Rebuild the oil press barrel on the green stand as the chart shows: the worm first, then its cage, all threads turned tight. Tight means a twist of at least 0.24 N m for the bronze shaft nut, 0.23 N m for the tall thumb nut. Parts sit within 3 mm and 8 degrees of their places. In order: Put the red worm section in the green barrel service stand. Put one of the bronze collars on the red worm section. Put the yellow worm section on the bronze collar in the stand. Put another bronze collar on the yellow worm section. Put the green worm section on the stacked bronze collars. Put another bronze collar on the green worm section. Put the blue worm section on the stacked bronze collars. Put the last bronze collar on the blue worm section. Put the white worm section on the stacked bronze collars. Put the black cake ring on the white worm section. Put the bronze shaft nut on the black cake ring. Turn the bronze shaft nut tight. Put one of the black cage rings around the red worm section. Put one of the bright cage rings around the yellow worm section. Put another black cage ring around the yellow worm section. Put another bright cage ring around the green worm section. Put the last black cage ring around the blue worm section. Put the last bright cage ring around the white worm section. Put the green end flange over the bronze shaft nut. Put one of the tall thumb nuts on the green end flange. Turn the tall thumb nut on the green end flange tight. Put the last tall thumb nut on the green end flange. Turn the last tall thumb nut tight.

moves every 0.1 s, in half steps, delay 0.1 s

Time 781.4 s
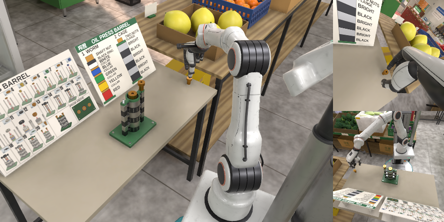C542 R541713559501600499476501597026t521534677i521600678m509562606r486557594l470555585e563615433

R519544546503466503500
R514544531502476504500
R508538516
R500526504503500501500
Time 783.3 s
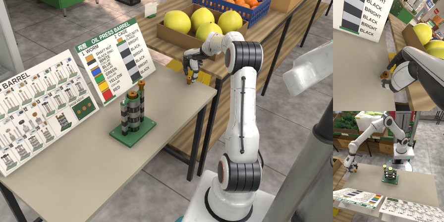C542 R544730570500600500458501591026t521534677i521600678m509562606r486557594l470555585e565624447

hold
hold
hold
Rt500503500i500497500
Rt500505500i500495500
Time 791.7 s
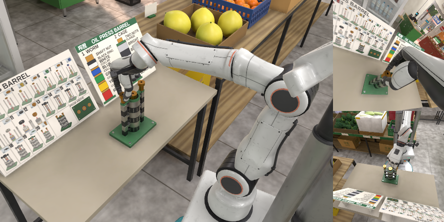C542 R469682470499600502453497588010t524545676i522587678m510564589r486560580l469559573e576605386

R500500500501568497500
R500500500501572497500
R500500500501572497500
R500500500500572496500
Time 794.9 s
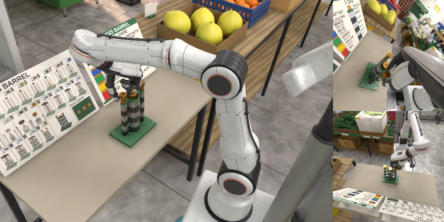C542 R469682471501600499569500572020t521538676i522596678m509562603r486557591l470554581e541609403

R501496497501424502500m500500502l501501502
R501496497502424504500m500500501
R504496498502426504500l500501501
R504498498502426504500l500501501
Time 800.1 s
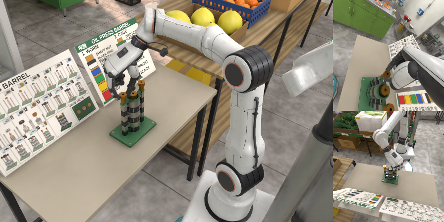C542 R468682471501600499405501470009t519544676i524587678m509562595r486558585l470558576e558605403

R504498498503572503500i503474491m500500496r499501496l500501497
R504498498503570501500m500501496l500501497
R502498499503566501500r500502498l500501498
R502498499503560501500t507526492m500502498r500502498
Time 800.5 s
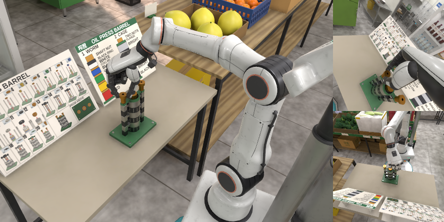C542 R469682471500600499402501522009t520544676i523587678m509563590r486559581l469559573e568604391

R502500499504554500500
R502500499504552500500
R501500497502550499500
R501500497502548499500
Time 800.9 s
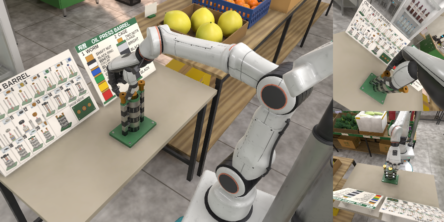C542 R469682471500600499419500558010t521544676i523587678m509564589r486560580l469559572e573605386

R501500497502548499500
R501500497502550499500
R502500499501554497500
R502500499501558497500
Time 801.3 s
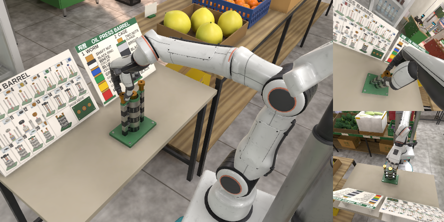C542 R469682471499600499445500584010t521545676i523587678m509564589r486560580l469559572e575605386

R500500500501564497500
R500500500501568497500
R500500500501574497500
R500500500501574497500
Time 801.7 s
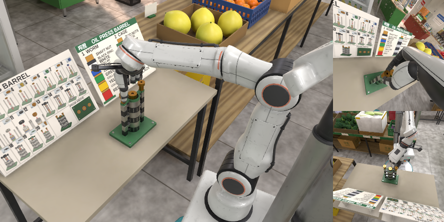C542 R469682471499600500494500600010t522544676i523587678m509564589r486560580l469559572e568604391

R500500500500574496500
R500498500498576496500
R500498500498576496500
R500500500499574498500
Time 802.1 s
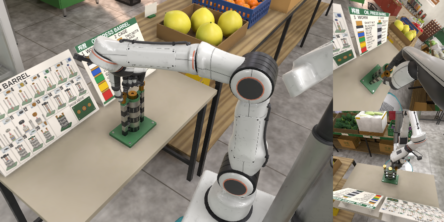C542 R469682470499600500548500588010t522544676i523587678m509564589r486560580l469559572e553606398

R501500502499574498500
R501498502498576496500
R501498502498576496500
R501498502497576499500
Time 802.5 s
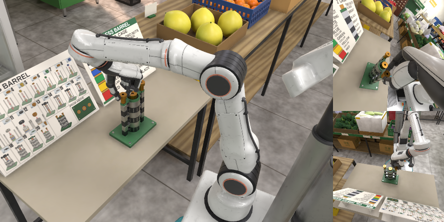C542 R469682470500600501587500549010t521544676i523586678m509564589r486560580l469559572e537611405

R501498502497572499500
R501498502497562499500
R501498502499544498500
R503498501500520500500
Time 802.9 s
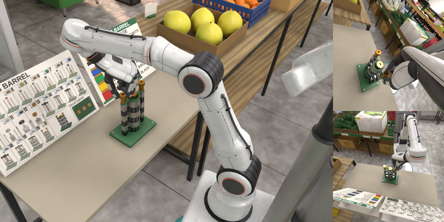C542 R469682470501600500600499507010t521544676i523587678m509564589r486560580l469559572e527617413

hold
hold
R501498502
R501498502500502500500t504515496i502486496
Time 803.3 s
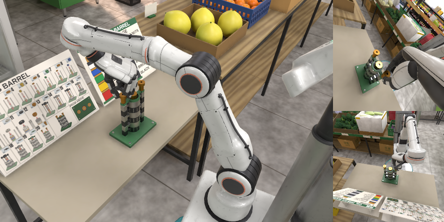C542 R469682470500600500600500505010t521544676i523587678m509564589r486560580l469559572e527617413

Rt500501500i500498500
R503498501500502500500t500499500i500501500
R503498501498504501500t501498500
Ri500501499
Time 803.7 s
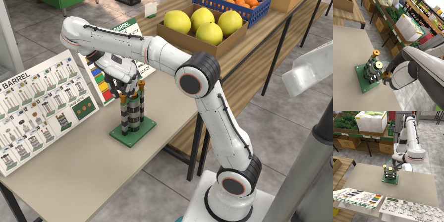C542 R469682471500600500600500503014t520542677i522589679m509564589r486560580l469559572e526617414

R502498499500502500500t501498500i500502500
R502498499500490500500t500495500i499507500m500500503r500498503l500499502
R502498499500466500500i499506500m500498509r500497509l501497508
R504498498500446500500t500498500m500499506r500498508l500499506
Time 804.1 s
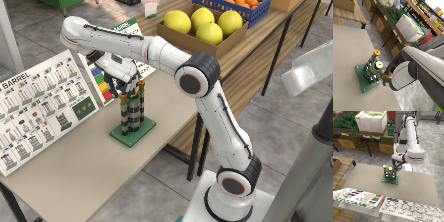C542 R469682471501600499599499513021t521537677i522595678m509563593r486558584l469557575e528616412

R504498498501432502500m499499509l500499503
R502498499501426502500i500499500m499499508r500500503l501498504
R502496499503426501500m500500507r500500503
R500496500503424501500r500500503l501499504
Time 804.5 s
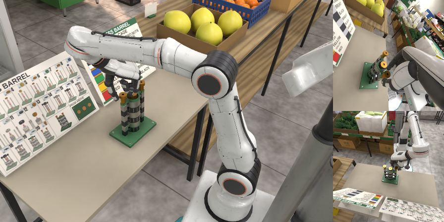C542 R469682471501600499579500561020t521537677i522596679m509561603r486557590l470555582e539609404

R502496499501424502500m500500502r500500503
R502496499501424502500r500500503l500501502
R502496499502424504500
R502498499502426504500
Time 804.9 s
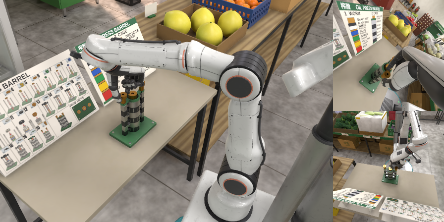C542 R469682471501600499533500594020t521537677i522595678m509561605r486557594l469556584e556605397

R504498498502426504500
R504498498502424504500
R502496499502424504500
R502496499499428503500
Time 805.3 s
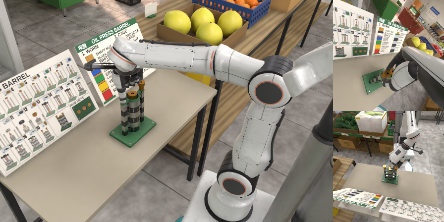C542 R469683470502600500484501599020t521537677i522595678m509561605r486557594l469556585e567604392

R503496501499434503500
R503498501502440504500
R503498501502444504500
R503498501500448504500
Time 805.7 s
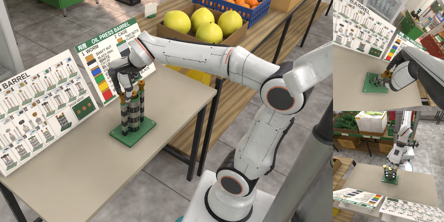C542 R469682470502600500440501580020t521537677i522595678m509561605r486557594l469556585e574605387

R503498501499452503500
R503498501499452503500
R501498502499452503500
R501498502499450503500
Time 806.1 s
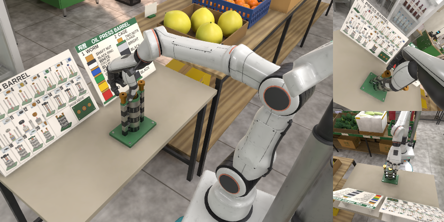C542 R469682471501600501413500549020t521537677i522595678m509561605r486557594l469556585e573605386

R501498502499448503500
R500498500498446501500
R500500500498440501500
R500500500498434501500
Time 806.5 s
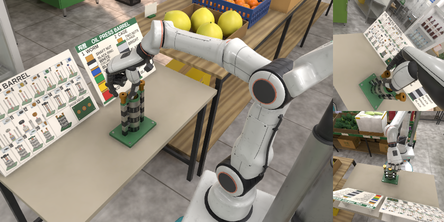C542 R469682471500600502400500509020t521537677i522595678m509561605r486557594l469556585e567604392

R501500502496430500500
R501500502497426499500
R503500501497426499500
R502498499497424497500
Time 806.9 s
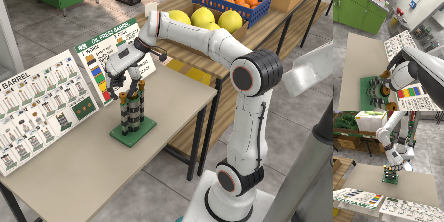C542 R469682471499600502410500456020t521537677i522595678m509561605r486557594l469556585e557606405

R502500499497424497500
R500500500497426497500
R500500500497432497500
R500500500496444495500
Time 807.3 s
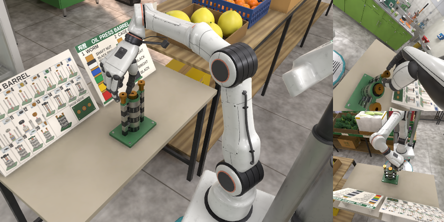C542 R469682471498600502446501416020t521537677i522595678m509561605r486557594l469556585e546611418

R501500497496464495500
R502500499498484496500
hold
hold
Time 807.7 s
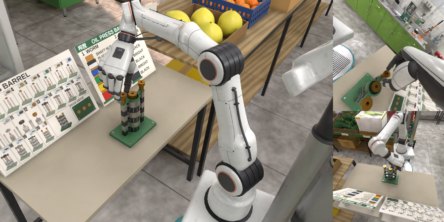C542 R469682471499600501461501408020t521537677i522595678m509561605r486557594l469556585e542613422

R501498497499502498500t500501500i499498500
Rt501505500i500494500
R502498499500504500500t500505500i500493500
Rt500505500i500493500
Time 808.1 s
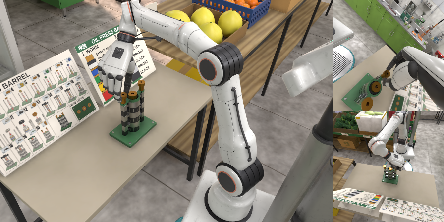C542 R469682471500600501459501409014t521541677i522591679m509561605r486557594l469556585e542613422

R504498498500502500500t500501500i500498499
R502500499500506500500t501509498i502488497m500500499r500500498l501500499
R502500499500520500500t502519494i503479493m500500496r500500496l501500496
R502498499501538502500t503527491i505472490m500499495r500500496
